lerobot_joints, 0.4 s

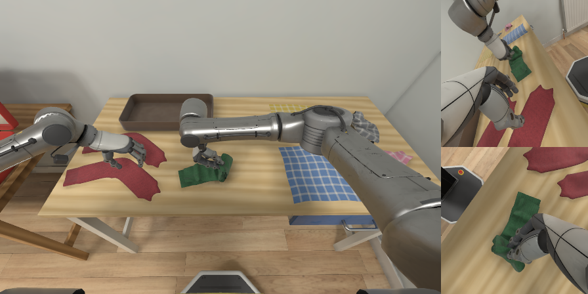R joints 69 18 -78 96 70 -95 2, 531 8 890, -2 -72 -69, 2 69 -72, 1, tips 17 40 136, 25 57 136, 7 58 136, -12 52 132. L joints 20 74 -28 124 92 -59 -33, 497 316 934, 1 1 -100, -28 96 1, 52, tips 13 -17 134, 25 -85 136, 7 -85 135, -12 -85 131. Torso joints 773. Base. Head 0 50. Camera 132 3 1467, 64 0 -77, 0 -100 0
{"right_j1.pos": 69.4, "right_j2.pos": 18.3, "right_j3.pos": -77.6, "right_j4.pos": 96.0, "right_j5.pos": 70.2, "right_j6.pos": -95.1, "right_j7.pos": 2.0, "right_grip.pos": 1, "right_thumb_x.pos": 16.6, "right_thumb_y.pos": 39.8, "right_thumb_z.pos": 135.9, "right_index_x.pos": 25.3, "right_index_y.pos": 57.3, "right_index_z.pos": 136.1, "right_middle_x.pos": 6.5, "right_middle_y.pos": 57.7, "right_middle_z.pos": 136.2, "right_ring_x.pos": -11.5, "right_ring_y.pos": 51.6, "right_ring_z.pos": 131.6, "left_j1.pos": 20.3, "left_j2.pos": 73.7, "left_j3.pos": -28.3, "left_j4.pos": 123.8, "left_j5.pos": 91.7, "left_j6.pos": -59.1, "left_j7.pos": -32.8, "left_grip.pos": 50, "left_thumb_x.pos": 13.1, "left_thumb_y.pos": -16.8, "left_thumb_z.pos": 133.8, "left_index_x.pos": 25.2, "left_index_y.pos": -84.8, "left_index_z.pos": 135.7, "left_middle_x.pos": 6.7, "left_middle_y.pos": -84.7, "left_middle_z.pos": 135.5, "left_ring_x.pos": -11.7, "left_ring_y.pos": -85.1, "left_ring_z.pos": 131.0, "t1.pos": 773.4, "forward.pos": 0.0, "left.pos": 0.0, "turn_left.pos": 0.0, "pan.pos": 0.1, "tilt.pos": 50.1}

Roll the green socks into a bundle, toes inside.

{"right_j1.pos": 69.4, "right_j2.pos": 18.0, "right_j3.pos": -77.9, "right_j4.pos": 95.7, "right_j5.pos": 70.0, "right_j6.pos": -94.8, "right_j7.pos": 1.3, "right_grip.pos": 0, "right_thumb_x.pos": 19.7, "right_thumb_y.pos": 61.2, "right_thumb_z.pos": 128.8, "right_index_x.pos": 22.9, "right_index_y.pos": 46.5, "right_index_z.pos": 131.9, "right_middle_x.pos": 6.1, "right_middle_y.pos": 51.2, "right_middle_z.pos": 133.4, "right_ring_x.pos": -11.5, "right_ring_y.pos": 51.6, "right_ring_z.pos": 131.3, "left_j1.pos": 20.3, "left_j2.pos": 73.7, "left_j3.pos": -28.3, "left_j4.pos": 123.8, "left_j5.pos": 91.7, "left_j6.pos": -59.1, "left_j7.pos": -32.9, "left_grip.pos": 50, "left_thumb_x.pos": 12.9, "left_thumb_y.pos": -16.1, "left_thumb_z.pos": 133.9, "left_index_x.pos": 25.3, "left_index_y.pos": -84.0, "left_index_z.pos": 135.2, "left_middle_x.pos": 6.1, "left_middle_y.pos": -84.2, "left_middle_z.pos": 135.0, "left_ring_x.pos": -11.7, "left_ring_y.pos": -84.7, "left_ring_z.pos": 131.7, "t1.pos": 773.4, "forward.pos": -0.1, "left.pos": 0.0, "turn_left.pos": 0.0, "pan.pos": 0.1, "tilt.pos": 50.1}
